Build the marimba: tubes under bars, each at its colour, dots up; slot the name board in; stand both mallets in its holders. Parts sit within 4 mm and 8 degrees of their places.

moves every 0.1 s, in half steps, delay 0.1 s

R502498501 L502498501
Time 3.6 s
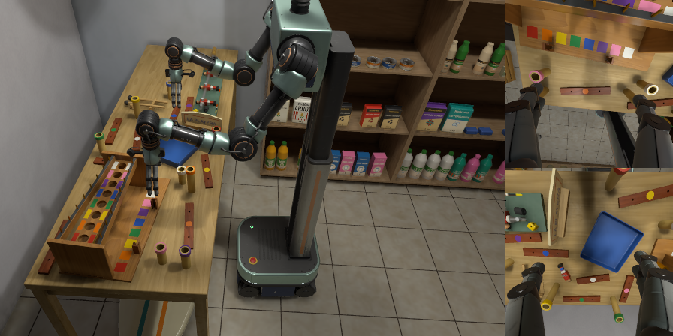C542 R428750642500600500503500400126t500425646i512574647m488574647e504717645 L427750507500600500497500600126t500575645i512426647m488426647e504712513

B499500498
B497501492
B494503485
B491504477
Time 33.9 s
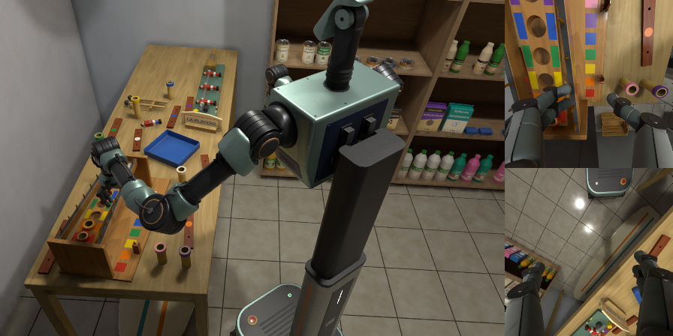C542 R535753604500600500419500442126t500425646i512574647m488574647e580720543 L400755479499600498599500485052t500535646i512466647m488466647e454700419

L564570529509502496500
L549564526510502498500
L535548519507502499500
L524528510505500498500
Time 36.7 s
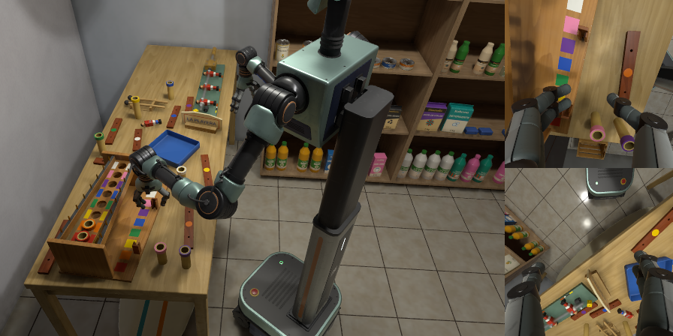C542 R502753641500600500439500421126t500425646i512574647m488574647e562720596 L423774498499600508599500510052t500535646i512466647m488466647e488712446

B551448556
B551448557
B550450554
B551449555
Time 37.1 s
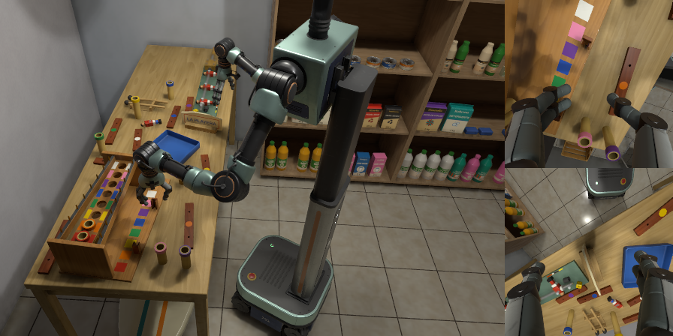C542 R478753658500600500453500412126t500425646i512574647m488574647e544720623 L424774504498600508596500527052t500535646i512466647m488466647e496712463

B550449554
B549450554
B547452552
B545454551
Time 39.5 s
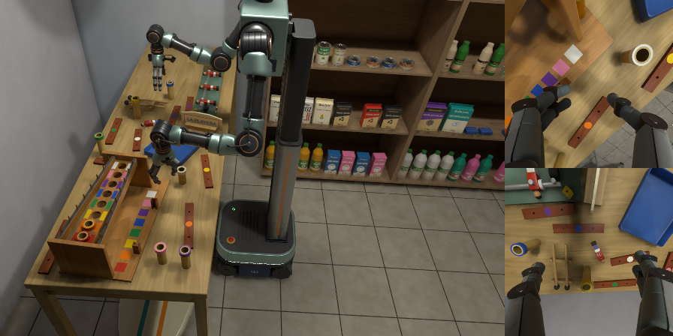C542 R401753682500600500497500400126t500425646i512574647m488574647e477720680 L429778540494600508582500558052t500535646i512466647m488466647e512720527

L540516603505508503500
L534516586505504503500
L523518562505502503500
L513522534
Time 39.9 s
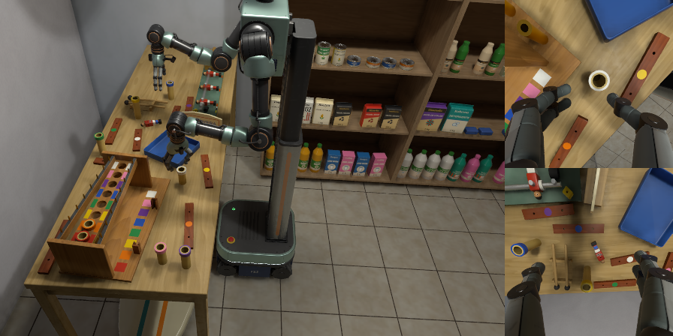C542 R402753682500600500497500400126t500425646i512574647m488574647e477720680 L438782562492599512585500553052t500535646i512466647m488466647e521728547

L506524510
L503516499
L503504499
hold
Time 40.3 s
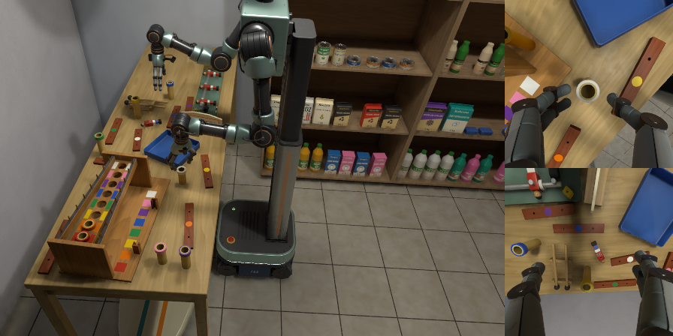C542 R401753682500600500497500400126t500425646i512574647m488574647e477720680 L439786566492599513585500552052t500535646i512466647m488466647e524729553

hold
L501516503
L501532503t500496500i500504500m500504500
L502534501t500495500i500505500m500505500
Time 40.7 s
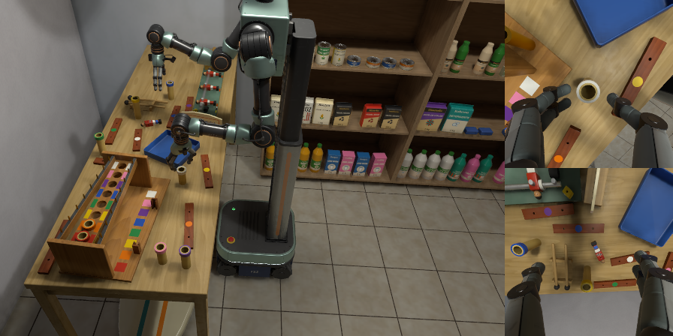C542 R401753682500600500497500400126t500425646i512574647m488574647e477720680 L439788567492599514585500553052t500535646i512466647m488466647e524729553

L502526501499500502500t500495500i500505500m500505500
L502516501t500495500i500505500m500505500
L502506501t500495500i500506500m500505500
Lt500495500i500506500m500505500
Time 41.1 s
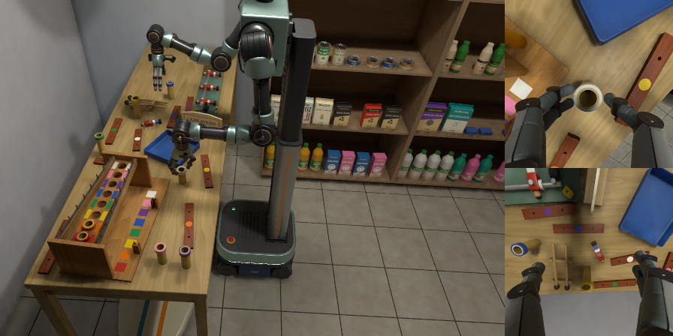C542 R401753682500600500497500400126t500425646i512574647m488574647e477720680 L439794567491599513585500552042t500530646i512471647m488471647e524729555

Lt500495500i500506500m500505500
Lt500499500i500501500m500502500
Lt500495499i500504499m500503499
L503500499t500491497i500507498m500506498
Lt500487496i500509497m500508498
Lm500508498
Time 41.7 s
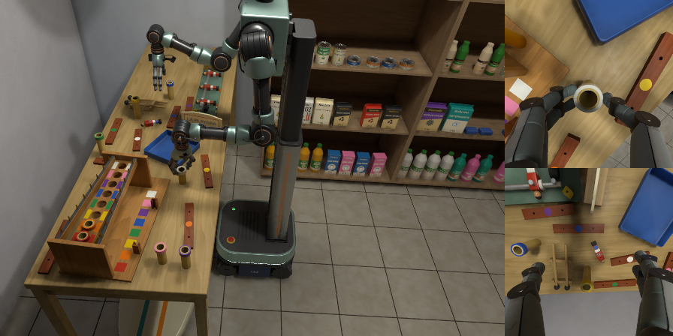C542 R401753682500600500497500400126t500425646i512574647m488574647e477720680 L439794567491599513585500553034t500527646i512475647m488475647e524729555

Li500510498m500509498
hold
L500500500
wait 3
L503482499
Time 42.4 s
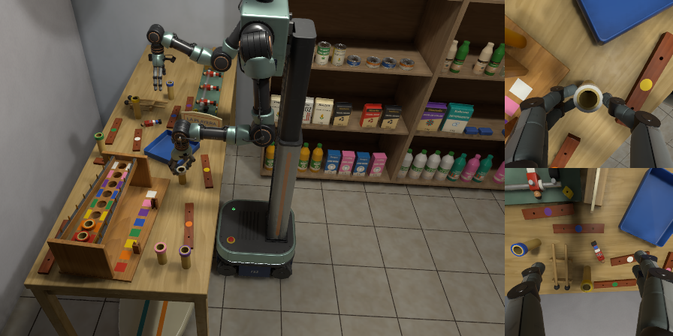C542 R401753682500600500497500400126t500425646i512574647m488574647e477720680 L439794567491599513585501552034t500526645i512475647m488475647e523729555

L498460499
L482434500501502498500
L466414500501506498500
L448400500502510501500
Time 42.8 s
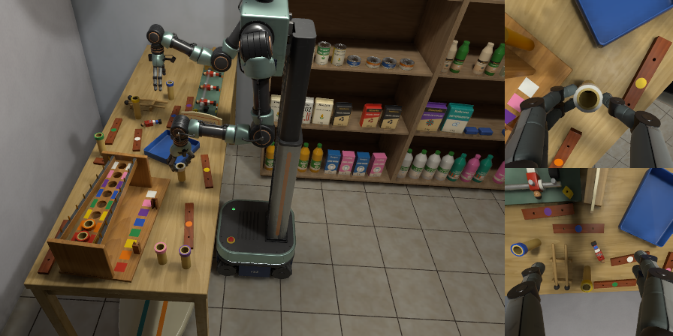C542 R401753682500600500497500400126t500425646i512574647m488574647e477720680 L437787566492599513585500552034t500526645i512475647m488475647e522729553

L438400501504510502500
L433400503505510503500
L433400503506508506500
L434400497505508507500
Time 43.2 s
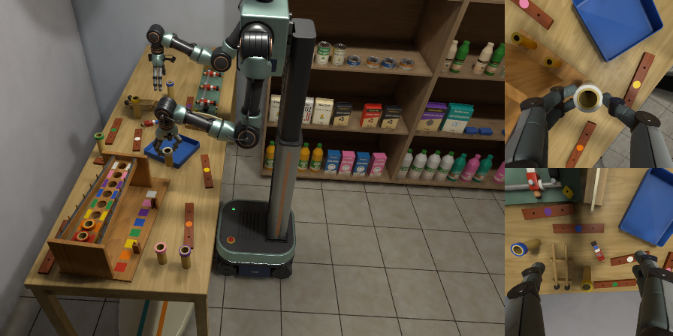C542 R401753682500600500497500400126t500425646i512574647m488574647e477720680 L424766567492598516589500546034t500526645i512475647m488475647e506729550

L432406491504506509500
L424416477503502511500
L416428467500498509500
L412448453495494504500
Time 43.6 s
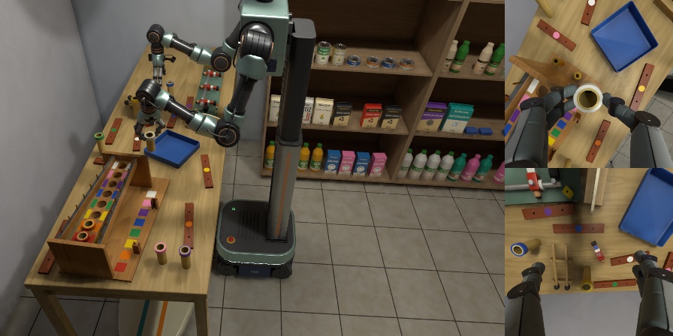C542 R401753682500600500497500400126t500425646i512574647m488574647e477720680 L408745564486597520591504542034t500526645i512475647m488475647e488724545

L412470444494488499500
L422498443493484492500
L436522450493484487500
L462540466497486489500
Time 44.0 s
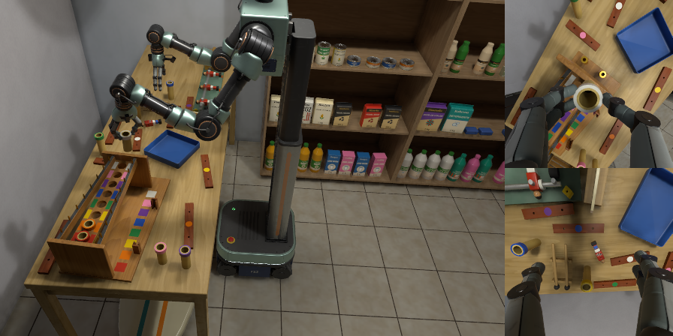C542 R401753682500600500497500400126t500425646i512574647m488574647e477720680 L389739553486598515587504549034t500526645i512475647m488475647e470714543

L484550480499490493500
L496546491
L501530498
L504514502
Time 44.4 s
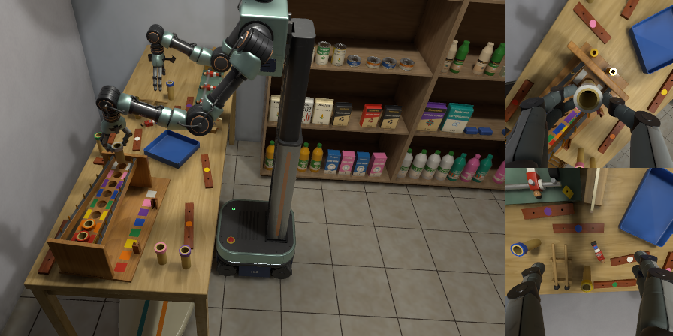C542 R401753682500600500497500400126t500425646i512574647m488574647e477720680 L383748547492599514583499555034t500526645i512475647m488475647e465711544

hold
hold
hold
hold
L504498500
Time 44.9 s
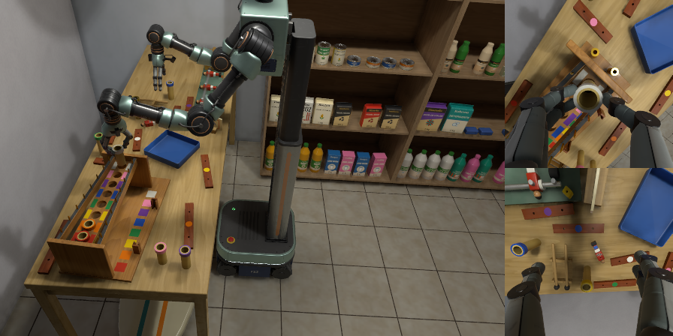C542 R401753682500600500497500400126t500425646i512574647m488574647e477720680 L383751547492599513583500555034t500526645i512475647m488475647e465712544

hold
hold
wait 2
L501506503499500502500
L503512504498500504500
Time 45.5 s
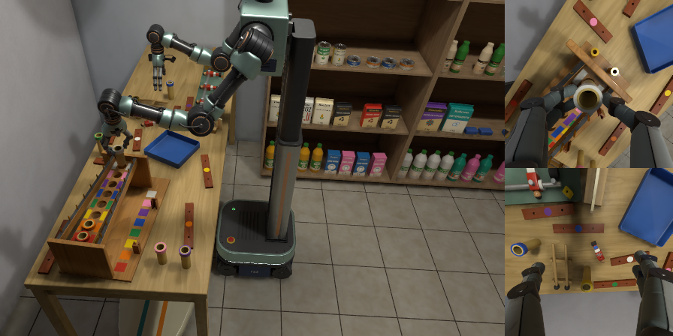C542 R401753682500600500497500400126t500425646i512574647m488574647e477720680 L383751547492599513583500555034t500526645i512475647m488475647e466712544

L504516502
L502518501
L502524501
L504532502
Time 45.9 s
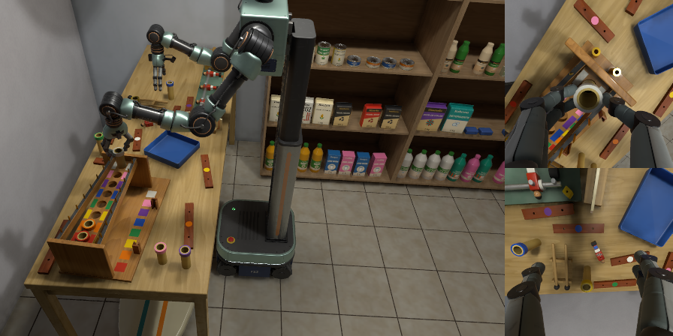C542 R401753682500600500497500400126t500425646i512574647m488574647e477720680 L383755547490599512583501555034t500526645i512475647m488475647e467713545

L504544502
L504556502
L502548501
L502532501t500491498i500507498m500506499
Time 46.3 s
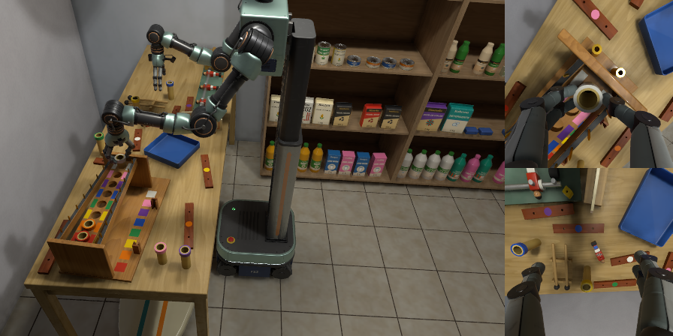C542 R401753682500600500497500400126t500425646i512574647m488574647e477720680 L383765547490599513583501555034t500526645i512475647m488475647e468714546

L502514501t500497499i500503499m500502499
Lt500501500i500499500m500499500
Lt500502500i500498500m500498500
Lt500503500i500497500m500497500
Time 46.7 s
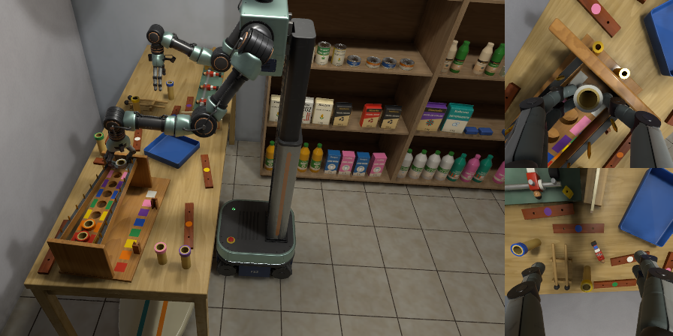C542 R401753682500600500497500400126t500425646i512574647m488574647e477720680 L383770547490599513583501555036t500527646i512475647m488474647e468715547

Lt500504500i500496500m500496500
L503498499
Lt500501500i500497500
L502494501
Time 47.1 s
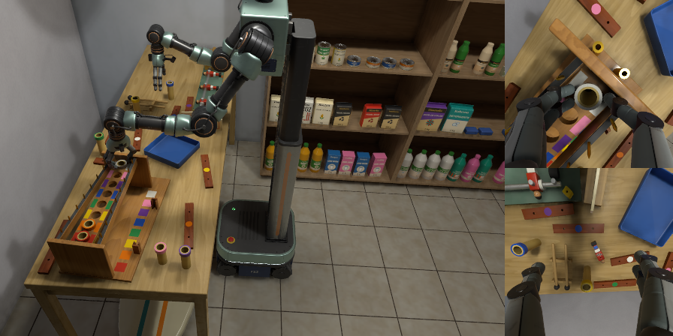C542 R401753682500600500497500400126t500425646i512574647m488574647e477720680 L383770547490599512583501555043t500531646i512471647m488471647e468715547

L504480502
L504462500497500501500
L505450498
L507444495t500504500i500497500m500496500
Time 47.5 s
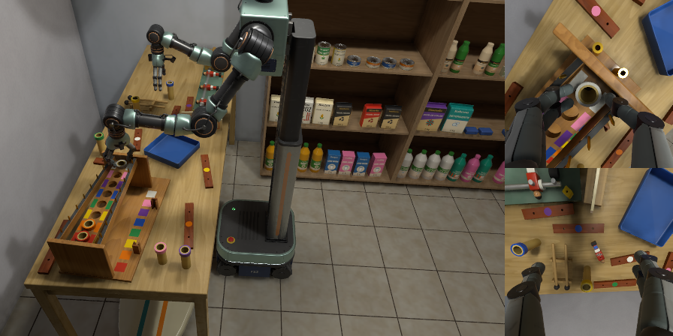C542 R401753682500600500497500400126t500425646i512574647m488574647e477720680 L383766547490599512583502555044t500531646i512469647m488470647e469715547

L519452476501498498500i500496499
L534462453501496494500t500504500m500496500
L550476427500496491500
L562482409498496492500i500499500
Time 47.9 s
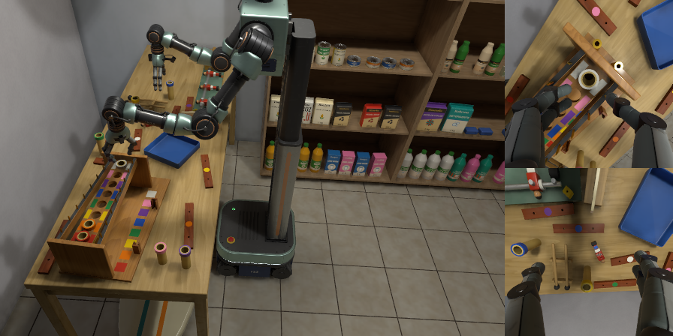C542 R401753682500600500497500400126t500425646i512574647m488574647e477720680 L387756542491599511583501556051t500534646i512466647m488467647e470714541

L568490402497498494500
L568498402498498495500
L567510400498498492500
L561520403497498494500
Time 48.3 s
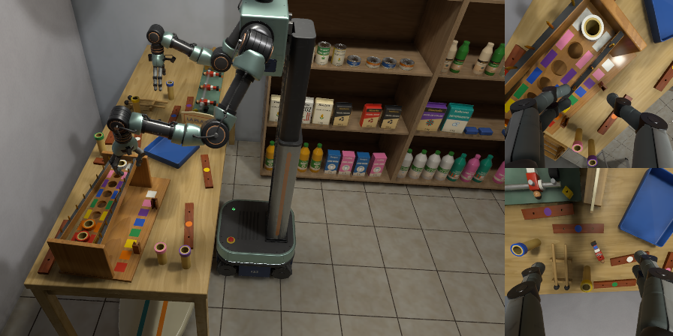C542 R401753682500600500497500400126t500425646i512574647m488574647e477720680 L401754521496599509581498558053t500535646i512465646m488466647e481710522

L558530404497496494500
L556538403497494494500
L555544405494492494500
L557546406493490496500
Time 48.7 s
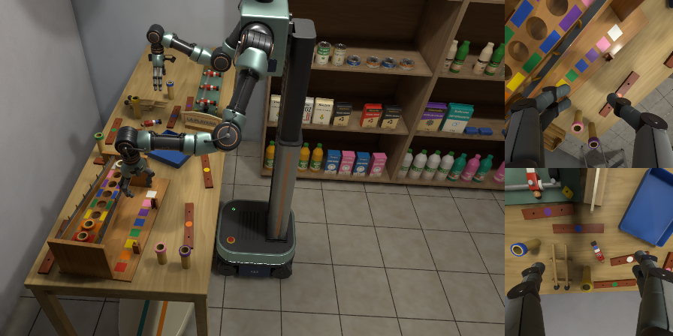C542 R401753682500600500497500400126t500425646i512574647m488574647e477720680 L413761499501600507579495561053t500535646i512465646m488466647e491703510

L556546407494490499500
L557546410496490500500
L556544412495488502500
L551540421494488503500
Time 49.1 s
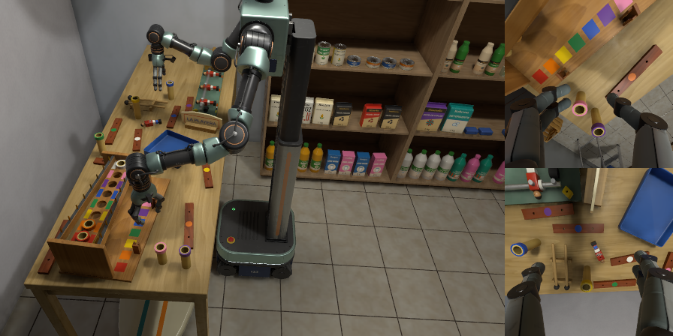C542 R401753682500600500497500400126t500425646i512574647m488574647e477720680 L425772478503600504574496567053t500535646i512465646m488466647e497698504

L543536437494490503500
L532534456495492504500
L518530478496496503500
L506524497
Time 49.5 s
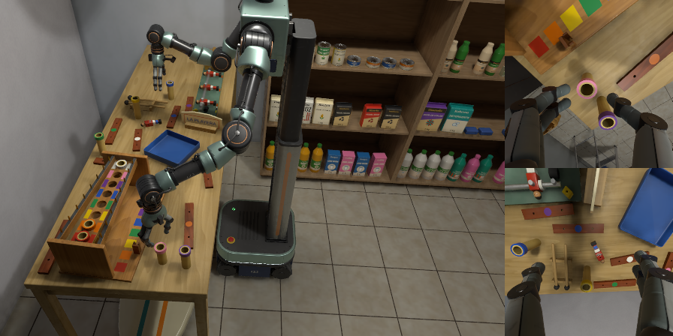C542 R401753682500600500497500400126t500425646i512574647m488574647e477720680 L434781463500600500569500573053t500535646i512465646m488466647e499697502

L501512503
L501502503
hold
hold
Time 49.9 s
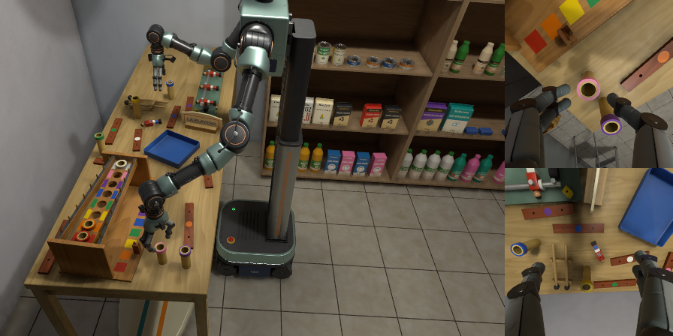C542 R401753682500600500497500400126t500425646i512574647m488574647e477720680 L434784462500600500569500573053t500535646i512465646m488466647e497699504

hold
hold
L503496504
L503494504
hold
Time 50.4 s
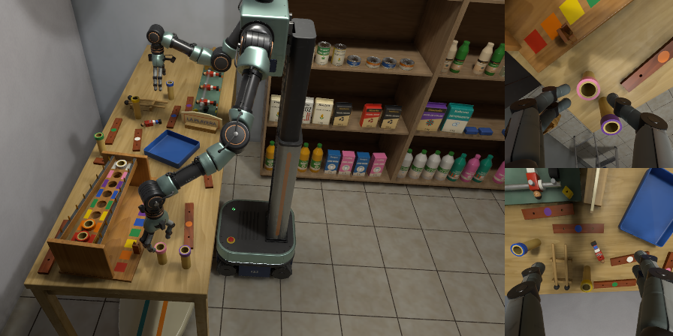C542 R401753682500600500497500400126t500425646i512574647m488574647e477720680 L434784462500600500569500573053t500535646i512465646m488466647e497699504

hold
hold
L503516504
L503534504t500496500i500504500m500504500
L502536505t500495500i500505500m500505500
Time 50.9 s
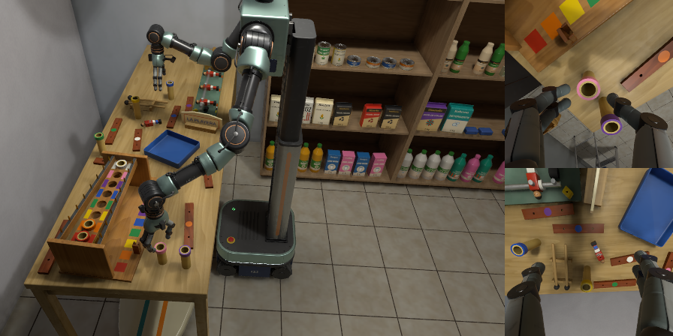C542 R401753682500600500497500400126t500425646i512574647m488574647e477720680 L434786462500600500569500573053t500535646i512465646m488466647e497699505

L503528504500500500500t500495500i500505500m500505500
L504514502t500495500i500505500m500505500
L502504501t500495500i500505500m500505500
Lt500495500i500505500m500505500
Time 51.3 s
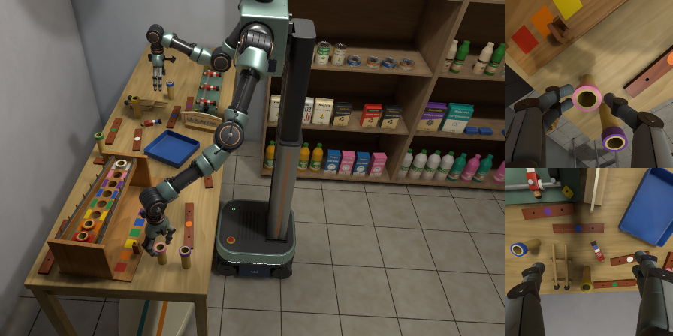C542 R401753682500600500497500400126t500425646i512574647m488574647e477720680 L434792463500600500569500573043t500530646i512470647m488471647e492702508

Lt500495500i500505500m500505500
Lt500499500i500505500m500501500
Lt500497499i500502499m500502499
Lt500493498i500504499m500505499
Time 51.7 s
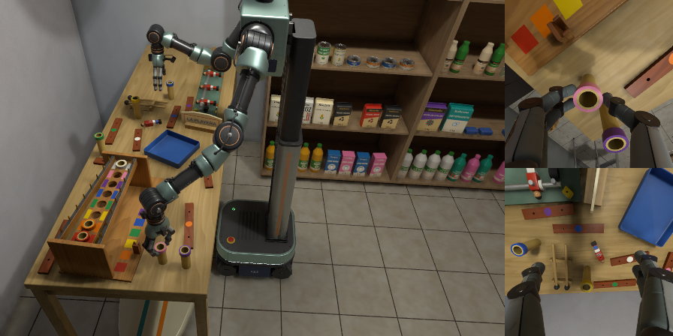C542 R401753682500600500497500400126t500425646i512574647m488574647e477720680 L434793462500600500569500573036t500527646i512475647m488473647e492702508

Lt500488496i500506498m500509498
L503494504t500488496i500508498m500509498
L503478504t500488497m500510498
L499458506502500501500t500489497i500509498
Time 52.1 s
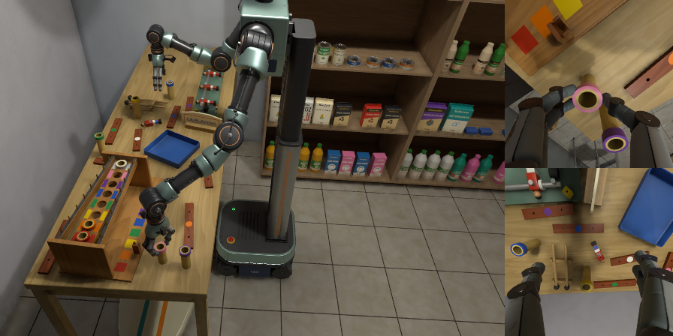C542 R401753682500600500497500400126t500425646i512574647m488574647e477720680 L434792463500600500569500573034t500525645i512475647m488474647e492702508

L485436524503504499500
L469418545505508496500m500510497
L455410560505512491500
L446408567505512491500
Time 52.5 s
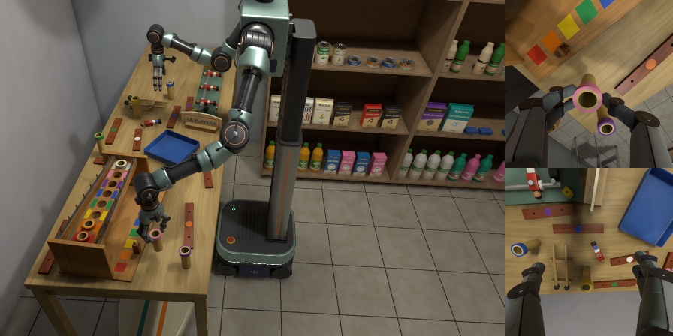C542 R402753682500600500497500400126t500425646i512574647m488574647e477720680 L429778469502600502571497570033t500525645i512475647m488474647e497699504

L439406572504510493500
L442408571504508493500
L445408573504506497500
L447408574504506500500
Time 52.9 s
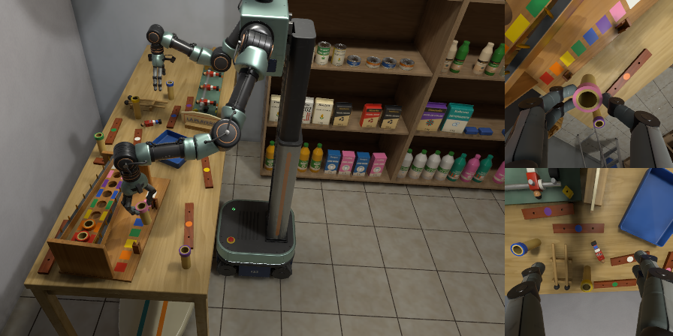C542 R401753682500600500497500400126t500425646i512574647m488574647e477720680 L418761482508600504576492565033t500525645i512475647m488474647e489698506

L447410574504504505500
L445418577505504507500
L438430583502502510500
L430446589500498513500
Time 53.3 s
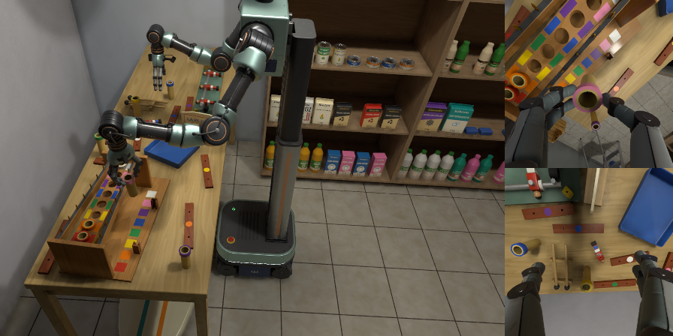C542 R401753682500600500497500400126t500425646i512574647m488574647e477720680 L406742498505600507578492562033t500525645i512475647m488474647e480698511

L426472597498494512500
L428496597495492509500
L437516600492490502500
L455528594492490498500
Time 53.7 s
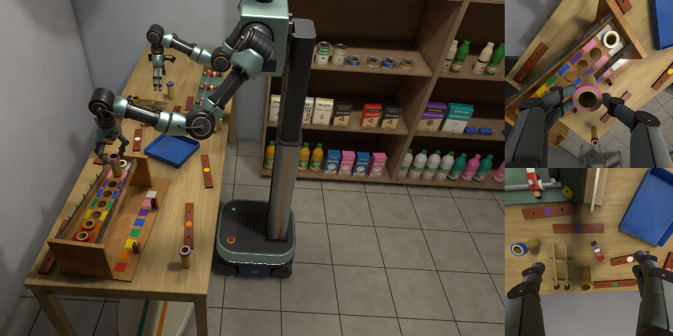C542 R401753682500600500497500400126t500425646i512574647m488574647e477720680 L387736520496600504576500565033t500525645i512475647m488474647e466702526

L474538574496492495500
L488542548497496496500
L497538523
L503532506
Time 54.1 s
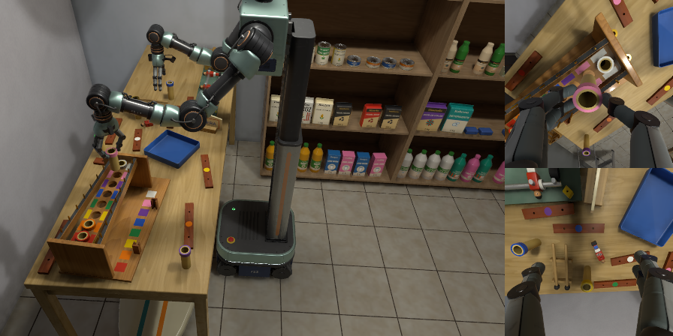C542 R401753682500600500497500400126t500425646i512574647m488574647e477720680 L381745535500600500573500569033t500525645i512475647m488474647e459705542

L505516498500500500500
L503504499
hold
hold
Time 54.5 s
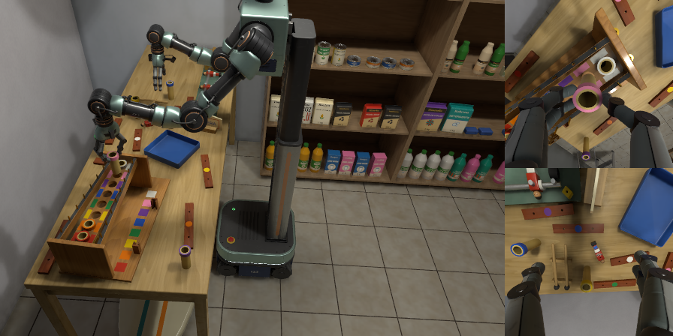C542 R401753682500600500497500400126t500425646i512574647m488574647e477720680 L382749534500600500573500569033t500525645i512475647m488474647e460706543

hold
hold
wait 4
L503498499
hold
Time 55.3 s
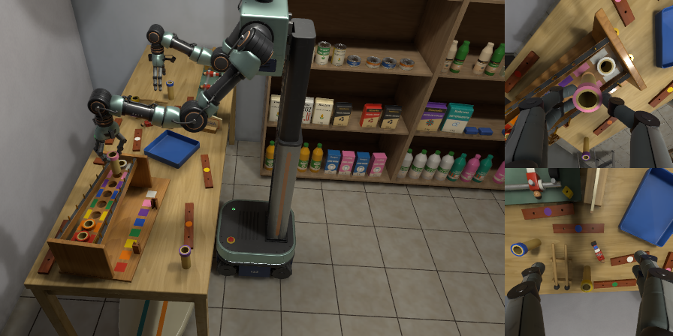C542 R401753682500600500497500400126t500425646i512574647m488574647e477720680 L382749534500600500573500569033t500525645i512475647m488474647e460706543

hold
hold
L503504504497500501500
L503512504
L503516504
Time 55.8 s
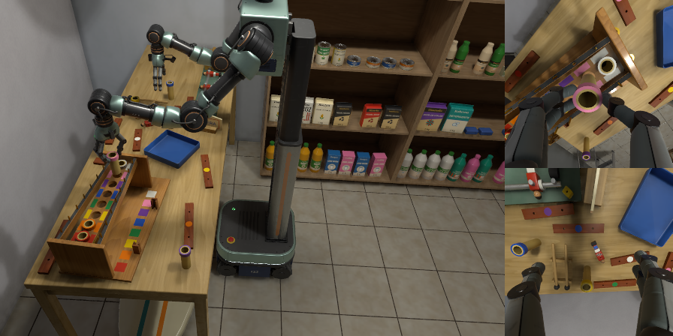C542 R401753682500600500497500400126t500425646i512574647m488574647e477720680 L382749534500600500573501569033t500525645i512475647m488474647e460707543

L502516501
L502516501
L504520502
L504534502
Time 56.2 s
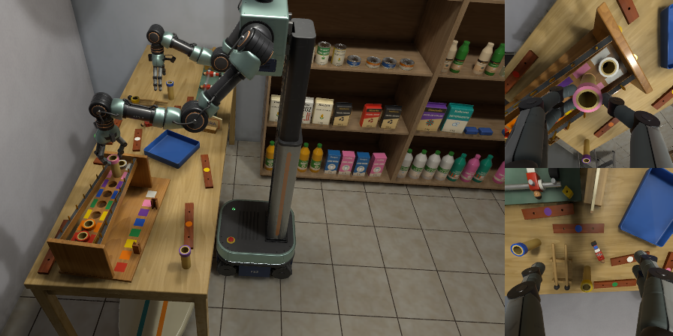C542 R401753682500600500497500400126t500425646i512574647m488574647e477720680 L381753534500600499573501569033t500525645i512475647m488474647e460707544

L504546502
L502556501
L503558499
L502546501
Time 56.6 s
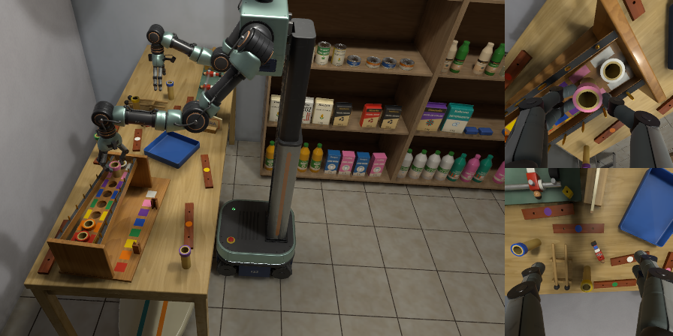C542 R401753682500600500497500400126t500425646i512574647m488574647e477720680 L381763534500600499573501569033t500525645i512475647m488474647e461708545

L504528502t500492498i500507498m500507498
L504512502t500497499i500502499m500502499
L504504502t500501500i500499500m500499500
Lt500502500i500498500m500498500
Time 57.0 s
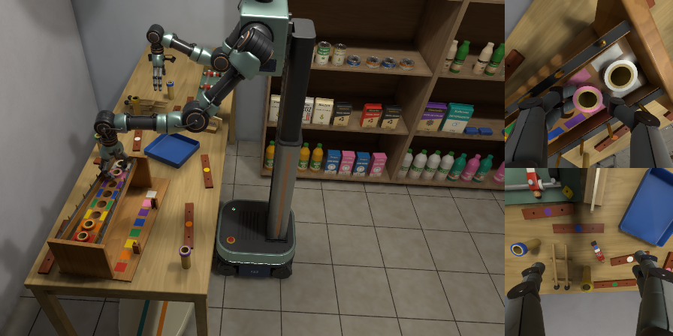C542 R401753682500600500497500400126t500425646i512574647m488574647e477720680 L382771534500600499573501569034t500526645i512475646m488474647e461709546

Lt500504500i500497500m500497500
Lt500504500i500496500m500496500
Lt500504500
Li500497500m500497500
